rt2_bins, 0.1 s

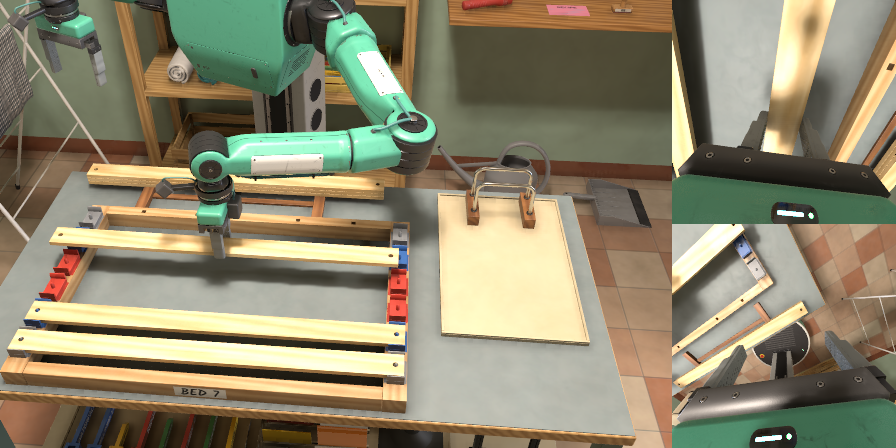R 487 -120 321, 0 0 -100, 0 -100 0, 110. L 582 268 91, -1 0 -100, -93 -38 1, 44. Base. Camera 1377 936 1012, -67 -35 -65, -46 89 0

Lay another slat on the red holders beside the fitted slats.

0 128 128 128 128 128 128 0 143 137 128 128 128 128 176 128 128 128
